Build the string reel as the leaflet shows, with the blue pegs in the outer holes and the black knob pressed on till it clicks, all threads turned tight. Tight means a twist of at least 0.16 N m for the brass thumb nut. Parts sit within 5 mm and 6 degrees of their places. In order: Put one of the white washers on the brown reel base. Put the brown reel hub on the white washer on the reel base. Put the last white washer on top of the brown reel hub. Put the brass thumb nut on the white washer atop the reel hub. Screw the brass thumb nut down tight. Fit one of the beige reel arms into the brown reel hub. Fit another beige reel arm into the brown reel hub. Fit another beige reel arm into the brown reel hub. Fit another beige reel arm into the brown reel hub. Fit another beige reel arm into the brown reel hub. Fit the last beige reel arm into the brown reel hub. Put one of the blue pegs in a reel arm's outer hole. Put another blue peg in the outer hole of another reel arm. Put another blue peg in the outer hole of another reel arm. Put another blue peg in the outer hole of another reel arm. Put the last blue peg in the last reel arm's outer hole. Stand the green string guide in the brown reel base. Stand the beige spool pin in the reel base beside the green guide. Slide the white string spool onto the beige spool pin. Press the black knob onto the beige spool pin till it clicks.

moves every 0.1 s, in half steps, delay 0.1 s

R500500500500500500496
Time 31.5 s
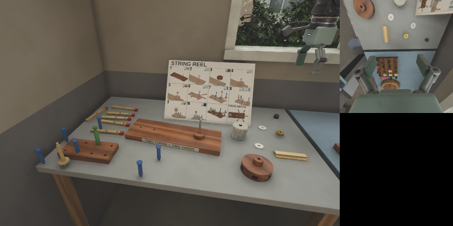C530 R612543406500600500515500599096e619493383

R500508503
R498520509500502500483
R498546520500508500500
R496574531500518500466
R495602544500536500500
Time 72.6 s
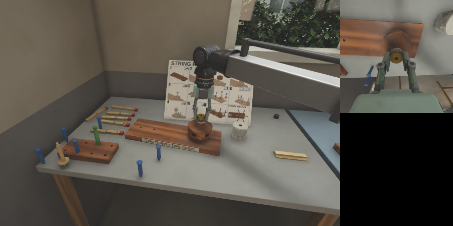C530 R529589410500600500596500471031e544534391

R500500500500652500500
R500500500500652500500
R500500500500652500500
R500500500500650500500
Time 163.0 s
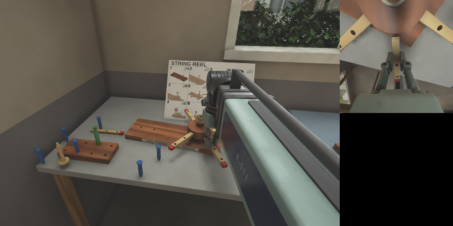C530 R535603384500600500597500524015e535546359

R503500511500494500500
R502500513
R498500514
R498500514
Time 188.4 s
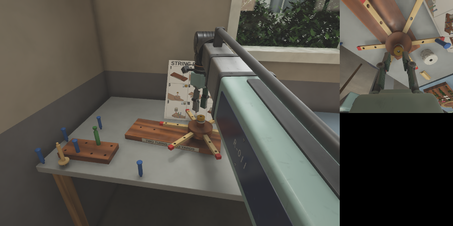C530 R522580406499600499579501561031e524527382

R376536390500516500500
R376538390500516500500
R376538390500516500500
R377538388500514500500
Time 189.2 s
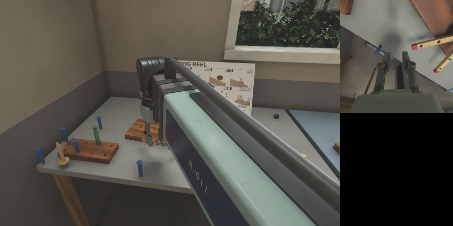C530 R484592373501600500587499549031e495536352

R439518445
R462512465499500501500
hold
hold
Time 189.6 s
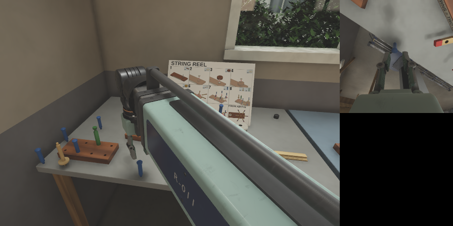C530 R474595364500600501588499548031e486539342

hold
hold
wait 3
R499512501
R499526501
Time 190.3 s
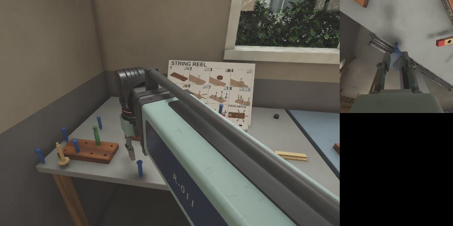C530 R474595363500600500588500548031e486539341

R497552500
R499574499
R499584499
R500582500
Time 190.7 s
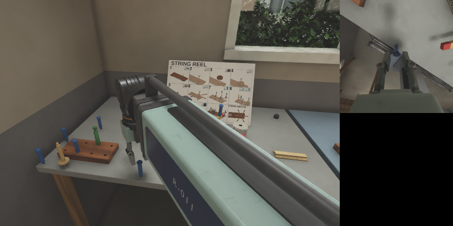C530 R474602363500600500588500548031e485545341

R500562500
R500544500
R500524500
hold
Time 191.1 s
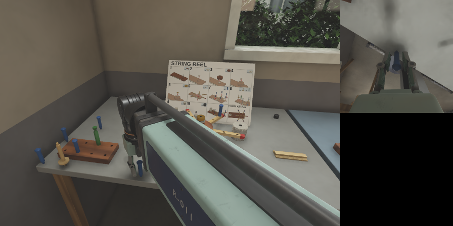C530 R474614363500600500588500548031e485555341

hold
R500500500500500500484
hold
hold
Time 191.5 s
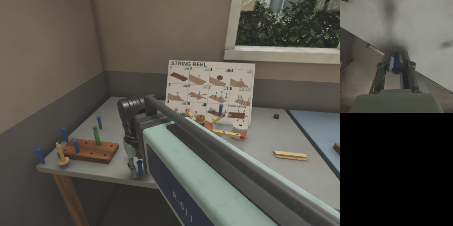C530 R473614363500600500588500548030e485555341

hold
hold
hold
hold
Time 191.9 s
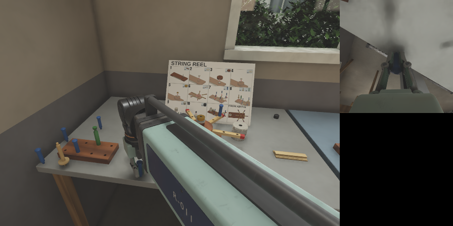C530 R473614363500600500588500548015e485555341

hold
R500486500
R504468501
R524440506500502500500
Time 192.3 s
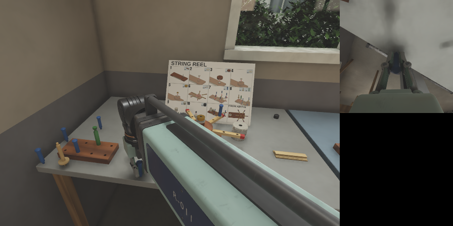C530 R473613363500600500588500548015e485555341

R552422515500506500500
R589420524500514500500
R621432534500524500500
R642448543500534500500
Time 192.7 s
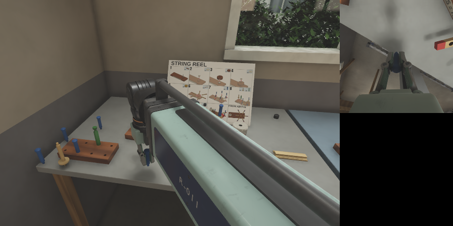C530 R482602366500600500590500544015e491546343

R652460549500542500500
R654470556500546500500
R653478561500548500500
R653482566500548500500
